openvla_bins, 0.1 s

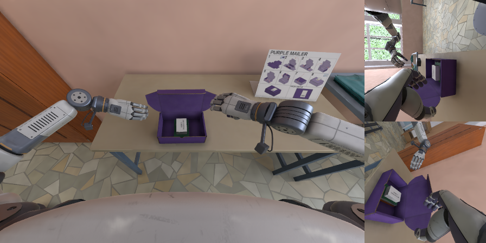R 160 -40 498, -10 -1 100, -91 -41 -9, 60, tips 15 9 124, 21 84 125, 4 84 125, -13 84 122, -28 86 109. L -208 -42 591, 41 -9 91, -86 -37 36, 59, tips 15 -10 125, 21 -84 125, 4 -84 125, -12 -84 122, -27 -86 109. Base. Head 0 54. Camera 1403, 0 -58 -81

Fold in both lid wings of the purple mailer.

133 129 132 134 127 116 159 128 128 128 128 128 128 128 128 128 128 128 128 128 128 128 127 123 128 134 137 135 157 128 128 128 128 128 128 128 128 128 128 128 128 128 128 128 128 128 128 128 128
